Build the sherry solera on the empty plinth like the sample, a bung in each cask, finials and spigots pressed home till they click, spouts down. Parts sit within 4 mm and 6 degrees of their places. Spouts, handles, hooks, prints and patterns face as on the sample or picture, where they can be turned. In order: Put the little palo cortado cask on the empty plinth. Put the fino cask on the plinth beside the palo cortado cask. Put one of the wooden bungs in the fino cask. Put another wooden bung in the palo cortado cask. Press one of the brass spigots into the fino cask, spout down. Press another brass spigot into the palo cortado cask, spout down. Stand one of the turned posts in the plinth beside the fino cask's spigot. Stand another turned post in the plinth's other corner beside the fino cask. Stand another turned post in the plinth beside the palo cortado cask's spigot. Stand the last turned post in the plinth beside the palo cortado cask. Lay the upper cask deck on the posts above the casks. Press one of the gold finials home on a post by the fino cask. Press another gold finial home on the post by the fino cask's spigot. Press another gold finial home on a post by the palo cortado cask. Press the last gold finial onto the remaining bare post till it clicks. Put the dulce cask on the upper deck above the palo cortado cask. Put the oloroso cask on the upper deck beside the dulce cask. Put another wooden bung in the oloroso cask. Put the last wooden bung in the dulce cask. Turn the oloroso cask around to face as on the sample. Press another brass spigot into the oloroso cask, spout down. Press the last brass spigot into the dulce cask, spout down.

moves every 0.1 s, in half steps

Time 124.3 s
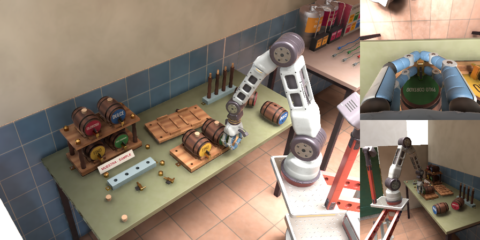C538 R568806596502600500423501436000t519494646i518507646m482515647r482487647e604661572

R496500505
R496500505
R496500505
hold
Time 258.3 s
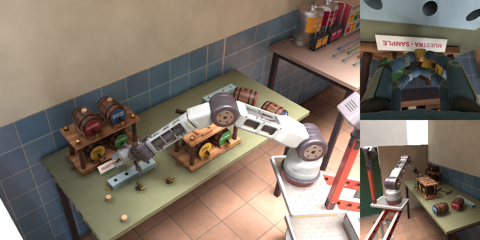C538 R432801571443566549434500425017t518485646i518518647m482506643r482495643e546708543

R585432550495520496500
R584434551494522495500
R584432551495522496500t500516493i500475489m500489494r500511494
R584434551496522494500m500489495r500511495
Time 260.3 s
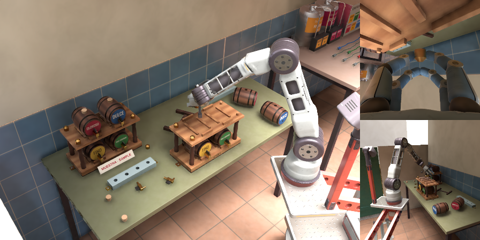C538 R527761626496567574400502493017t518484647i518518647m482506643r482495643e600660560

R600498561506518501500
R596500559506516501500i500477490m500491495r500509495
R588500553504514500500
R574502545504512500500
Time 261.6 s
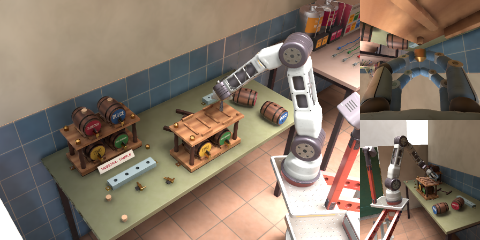C538 R556763644508563577400501509017t518485647i518518647m482506643r482495643e610657565

R502506501
R501518503
R501524503
R500518500
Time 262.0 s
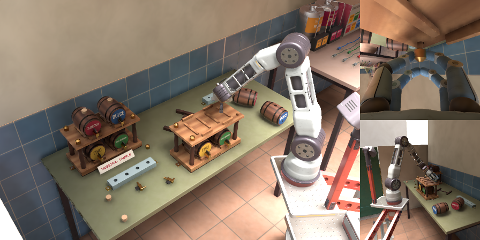C538 R557767645508563577400501509017t518485647i518518647m482506643r482495643e608658566

R500508500
R500506500
R500506500
hold
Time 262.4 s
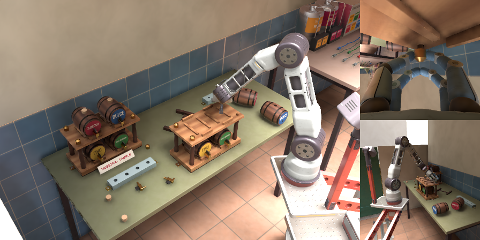C538 R557768644508563577400501509017t518485647i518518647m482506643r482495643e607658566

hold
R500500500
hold
hold
R500504500
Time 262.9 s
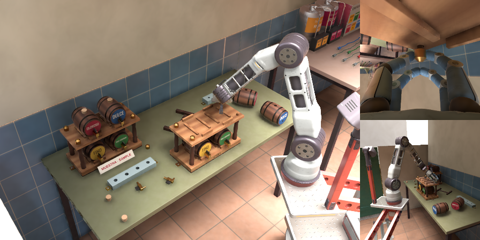C538 R557768644508563577400501509017t518485647i518518647m482506643r482495643e607658566

R500508500
R500510500
R500508500
hold
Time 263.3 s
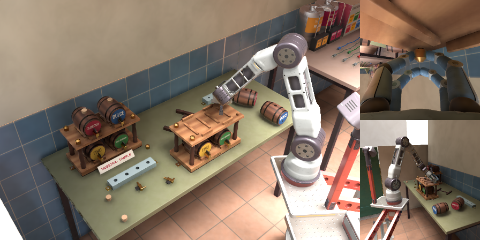C538 R557770644508563577400501509017t518485647i518518647m482506643r482495643e606659567

hold
R500502500t500512495i500481492m500492496r500508496
Rt500504499i500493498m500497499r500503499
Rt500499500i500501500m500501500r500499500
hold
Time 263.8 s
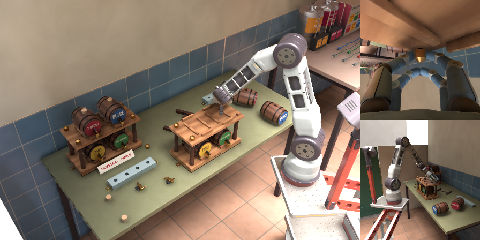C538 R557770644508563577400501509019t518483647i518519647m482507643r482494643e606659567

Rm500501500r500499500
Rt500499500i500501500
Rt500497500i500503500m500503500r500497500
Rt500493499i500506499m500510501r500490501
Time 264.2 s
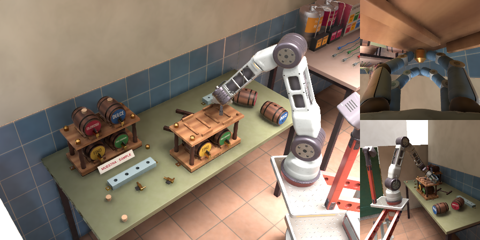C538 R557770644508563577400501509025t518481647i518521647m482509643r482491643e606659567

Rt500491499i500509499m500515502r500484502
Rt500492500i500508500m500516503r500483503
Ri500505500m500512502r500488502
Ri500501500r500493501
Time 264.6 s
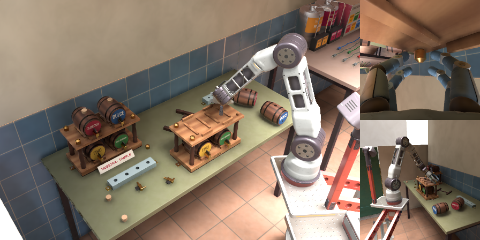C538 R557770644508563577400501509042t518472647i518529646m482526646r482474646e605659567

hold
Rm500502500
hold
Rr500499500
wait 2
R500490500
R500478500
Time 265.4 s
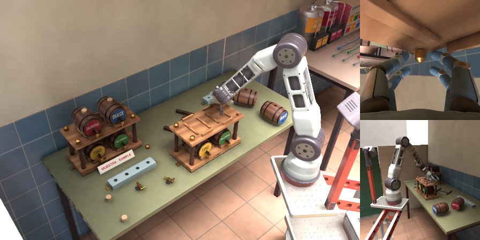C538 R557769644508563577400501509042t518471647i518529646m482528646r482471646e606659567

R500466500
R500466500
R500478500
R500492500
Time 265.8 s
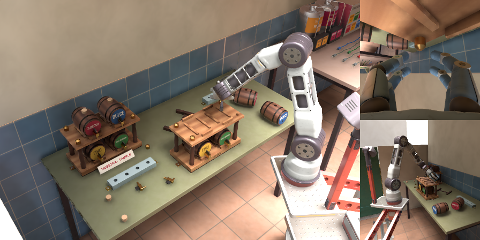C538 R557763644508563577400501509042t518471647i518529646m482529646r482471646e610657565

hold
hold
R500488500493500501500t501504500i500497500m500497500r500503500
R501474503483500503500t501505500i500495500m500496500r500504500
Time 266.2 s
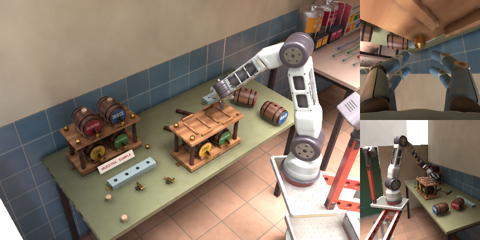C538 R557762644508565575400501509038t518474647i518528646m482527646r482473646e611657564

R502464505474500504500t500505500r500504500
R499466506471500502500t500505500i500495500m500496500r500504500
R499468506472500503500t500505500i500495500m500496500r500504500
R499478506472500503500t500505500m500496500r500504500
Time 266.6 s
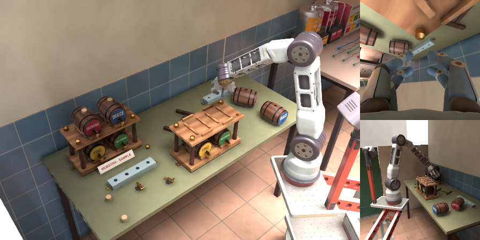C538 R557756645506579561400501509026t519480647i518522646m482523646r482477646e618655563

R501496507474500504500t500505500i500496500m500496500r500504500
R499514508473500501500t500505500i500496500m500496500r500504500
R501524507473500501500t500505500i500496500m500496500r500504500
R500528504471500502500t500505500i500496500m500496500r500504500
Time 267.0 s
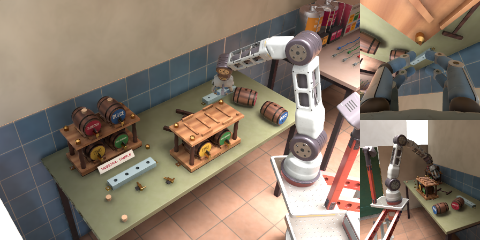C538 R557759646505589546400501509015t519486647i518517646m482518646r482482646e617655566

R502528505474500504500t500505500i500495500m500496500r500504500
R500526504479500503500t500505500m500496500r500504500
R501522503484500501500t500505500i500495500m500496500r500504500
R499516502488500501500t500505500i500495500m500496500r500504500
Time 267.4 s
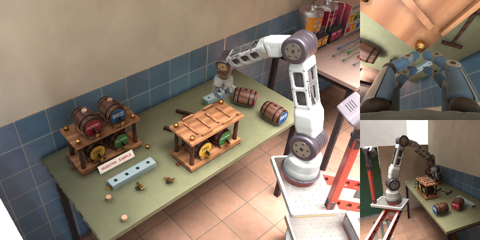C538 R557764646503595532400501509003t519493647i518512646m482513646r482487646e615657571

R499510502t500504500i500495500m500496500r500504500
Ri500495500m500496500r500504500
Ri500495500m500496500r500504500
Ri500495500m500496501r500504501
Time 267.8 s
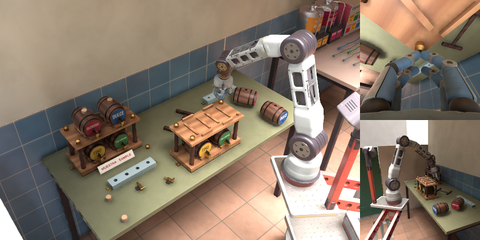C538 R557765646503595531400500509000t519495647i518508647m482509646r482491646e614657572

Rm500496500r500504500
R500502500498500499500t500502499i500497499m500499500r500501500
R501506498t500505498i500492497m500495498r500505498
R502510501
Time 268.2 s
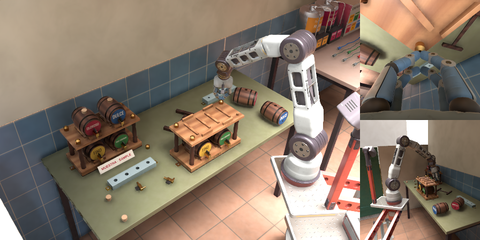C538 R557765646503595530400501509000t519495647i518507648m482507647r482493647e614658572

R502514501r500505498
R501516503t500506498i500493497m500496498r500504498
R500518500
R502524501t500508496i500489495m500493496r500507496
R502530501t500508497
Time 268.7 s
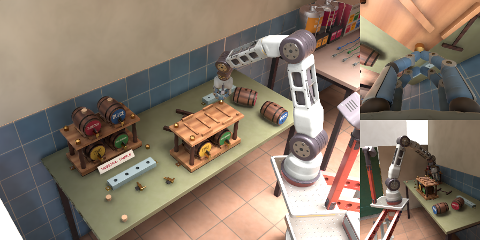C538 R557766646503595530400500509000t518495647i518508647m482506646r482494646e614658573

R501532503m500493497
Rr500507497
R502524501
R503512499
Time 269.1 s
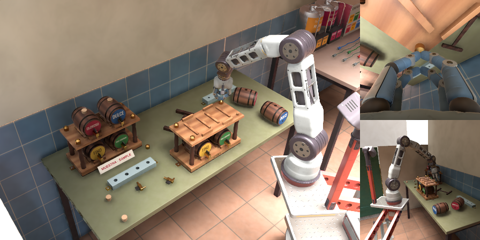C538 R557767646503596529400500509000t518495647i518508647m482506646r482494646e613658573

R503502499
R503492499
R501486498
Rt500506497
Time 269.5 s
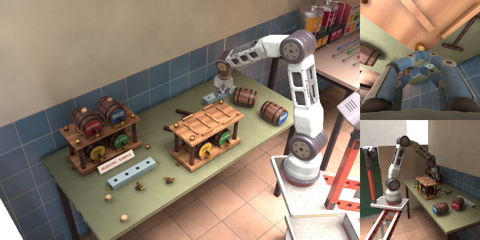C538 R557765646503595530400501509000t518496647i518507647m482506646r482494646e614658572

Rt500507496i500487494m500491496r500509496
Rt500508496i500486494m500490496r500510496
Rt500509495i500485493m500489495r500511495
Rt500510495i500483492m500488494r500513494
R499504502t500511494i500482491m500487493r500514493
R500508504t500512494i500481491m500485493r500515493
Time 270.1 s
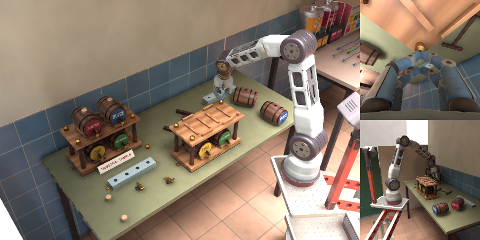C538 R557765646503595530400501509000t518496647i518507647m482505645r482494646e614657572

R500512504t500505497i500491496m500495497r500505497
R501514503t500502498i500494497m500498499r500502499
R500516500t500503498i500495498m500499499r500502499
R502520501t500507497i500491496m500494497r500506497
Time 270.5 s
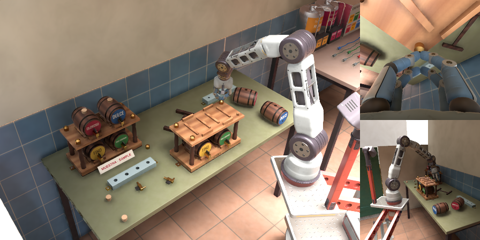C538 R557767647503595530400500509000t518495646i518507646m482507646r482494646e613658573

R501526503
R501532503
R501536503r500506498
R504542502i500489497
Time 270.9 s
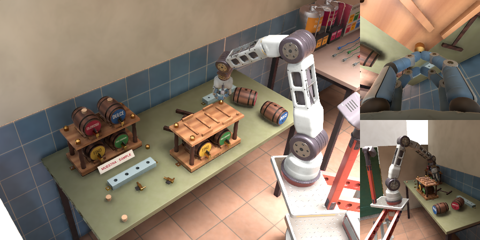C538 R557767647502595530400500509000t518496645i518508646m482506645r482494645e613658574

R504542502
R504540502
R504532502
R504522500
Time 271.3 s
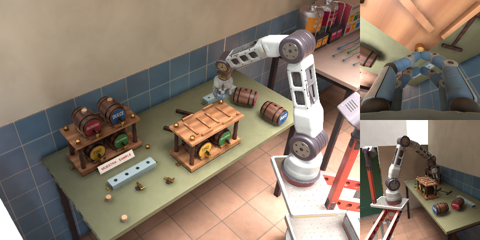C538 R556767647502596529400500509000t518495645i518508646m482506645r482494646e613658574

R504512500
R503504499
R502494501
R501486498t501508497i500489496m500493497r500507497
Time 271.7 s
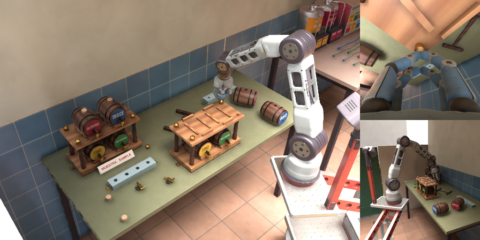C538 R557766647503595530400501509000t518495646i518507647m482506645r482494646e614658573

Rm500493498
Ri500488495m500492497r500508497
R500500500t500508496i500487494m500490496r500509496
Rt500509496i500485493m500489495r500511495
Rt500510495i500484492m500488494r500512494
R498496505t500507496i500487493m500491495r500509495
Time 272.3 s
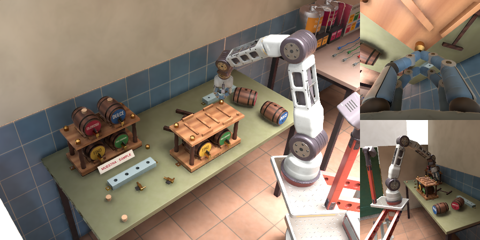C538 R557765646503595530400501509000t519496647i518507647m482506646r482494646e614657572

R494490513500498500500t500496499i500500498m500502499r500498499
R489490530500494500500t500483500i500514500m500515501r500485501
R480494548500490500500t500480500i500519500m500519501r500481501
R467502564498486499500i500517501
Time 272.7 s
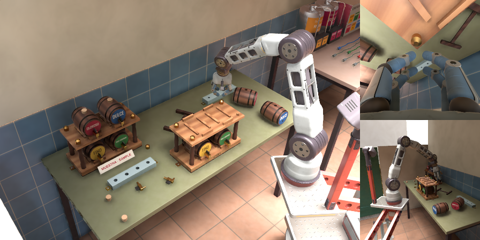C538 R555763652502595530400501505019t519481646i518516646m482517646r482483646e612659575

R452506573498482499500
R436510568498480499500
R423514553497478501500t500501500i500501500
R411520527497476501500t500501500
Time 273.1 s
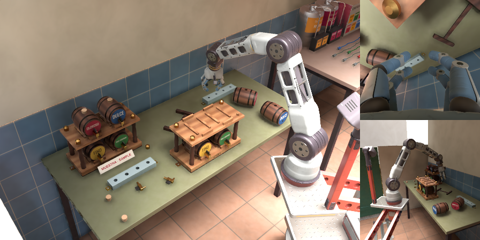C538 R543765665499596528400501492035t519474646i518525647m482525646r482475646e603665586

R400524503497472501500
R395528481498468499500
R394530467497466501500
R393530460497464501500
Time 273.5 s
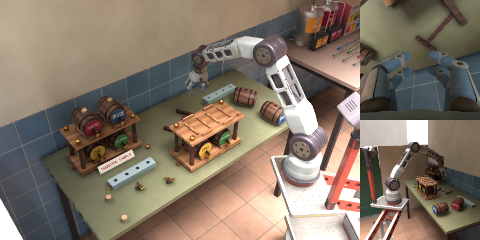C538 R522770663494597525404501471034t519475646i518525647m482525646r482475646e591673590

R394528458499464502500
R394530458499464502500
R395530456498462504500
R397534455500462504500
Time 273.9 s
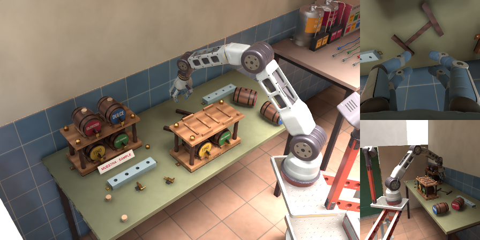C538 R500776654487597522415500448034t519475646i518525647m482525646r482475646e580681591

R402536451500462504500
R407542444501464503500
R414548437503464503500
R424554430502466505500
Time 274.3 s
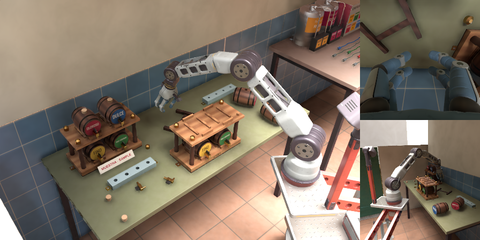C538 R481784643480596518431499428034t519475646i518525647m482525646r482475646e569689589

R434558424502466505500
R442562421502468505500
R450564416505468504500
R458564419505472504500
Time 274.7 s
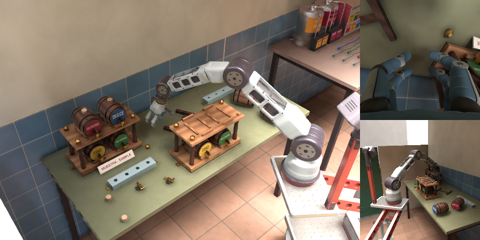C538 R469796628474595515449499414034t519475646i518525647m482525646r482475646e562695584

R460562423503476503500
R466552434503482503500
R473544444503484503500
R478532457501488503500
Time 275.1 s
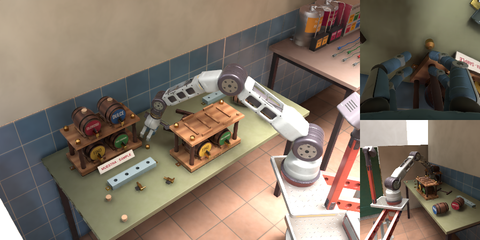C538 R461807614470594513462501408034t519475646i518525647m482525646r482475646e556699578

R484526468499492502500
R489516480
hold
hold
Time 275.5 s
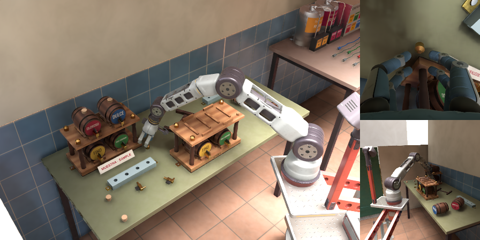C538 R459811609468594512465500406034t519475646i518525647m482525646r482475646e554702577

R500500500
hold
R500502500
R499506502
R498514504502498501500
R497522503
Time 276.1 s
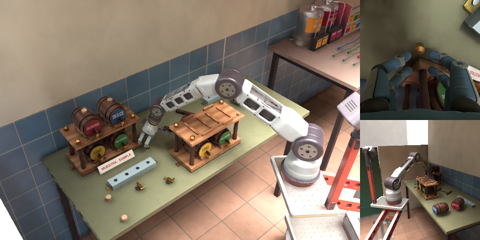C538 R459812609468594512466500406034t519475646i518525647m482525646r482475646e554702577

R495528502
R495526502
R495522502
R497514501
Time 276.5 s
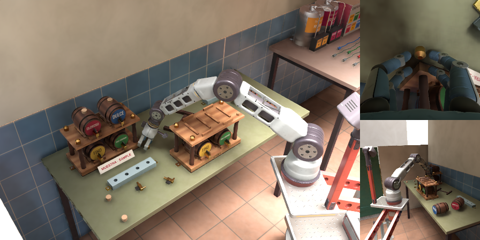C538 R458817610468594512466501406034t519475646i518525647m482525646r482475646e552706578

R497510501
hold
hold
hold
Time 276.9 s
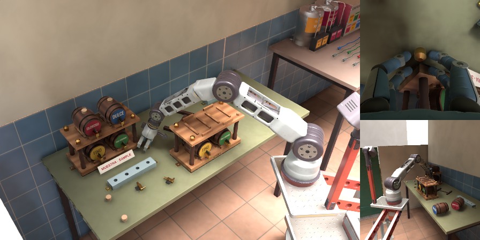C538 R457818610468594512466501406034t519475646i518525647m482525646r482475646e551707578

hold
Rt500501500i500498500m500499500r500501500
Rt500504500i500495500m500496500r500504500
Rt500508500i500492500m500492500r500508500
Rt500510500i500490500m500490500r500510500
Rt500503499i500494498m500495499r500505499
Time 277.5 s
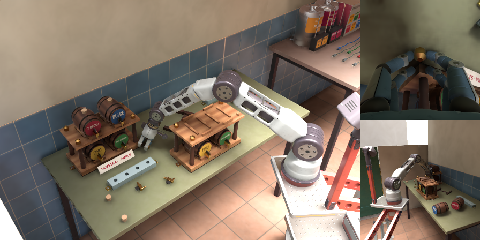C538 R457818610468594512466501406020t519482647i518519647m482517646r482483646e551707578

Rt500511495i500481492m500484493r500517493
Rt500521490i500468483m500472485r500528485
Rt500528485i500462477m500467480r500532480
Ri500464478m500473484r500526484
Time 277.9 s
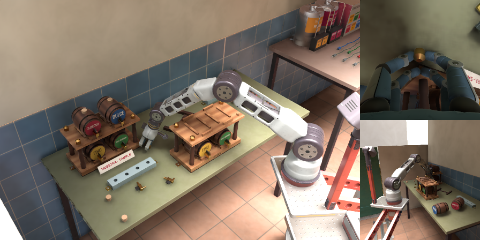C538 R458819609469594512466501406016t519483645i518515645m482506641r482494642e551707578

Ri500464479m500479488r500524486
Rm500482491r500522487
hold
hold
R498484510
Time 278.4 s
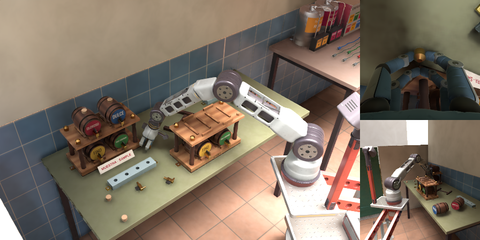C538 R459819609469594512466500406016t519484645i518516645m482505641r482494642e552706578

R507470519
R521452531
R537446545i500463478m500480488r500518487
R554440555t500523488i500467482m500478486r500515490
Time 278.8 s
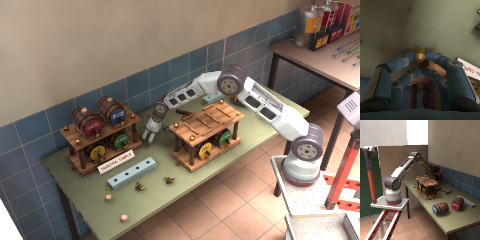C538 R464810616468594512466500406016t519484645i518516645m482507643r482498640e556700580

R562434561t500518492i500474488m500485492r500508495
R567428566r500509495
R569428566
R568428568
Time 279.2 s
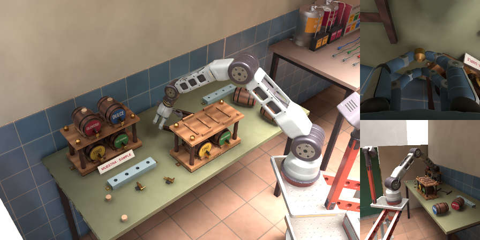C538 R478796629467594512466500406017t519483645i518516645m482507643r482496640e567689584

R568428568
R569428566
R568428568
R569428566
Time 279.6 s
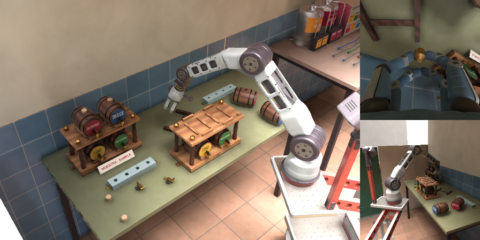C538 R491781643468594512466500406017t519483645i518516645m482507643r482496640e579680588

R570430565
R577430557
R585436545
R595446523
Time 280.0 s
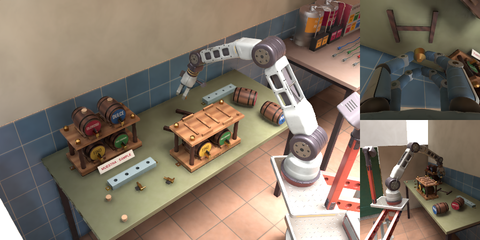C538 R508768653467594512466500406017t519483645i518516645m482507643r482496640e591673589

R600458502
R605472477
R607482458t500520490i500472486m500484490r500513493
R606494445499500497500t500521490i500470485m500482489r500514492
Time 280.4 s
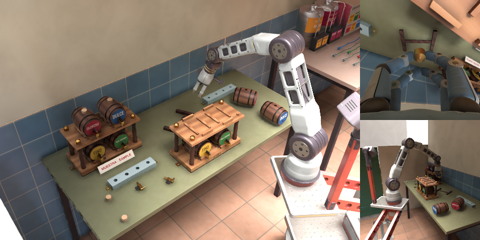C538 R529763647467594512466500406016t519484645i518516645m482507643r482496640e606663582

R604498440t500524488i500467482m500478487r500518490
R601500436t500526486i500464479m500475484r500521487
R601498436
R599500437
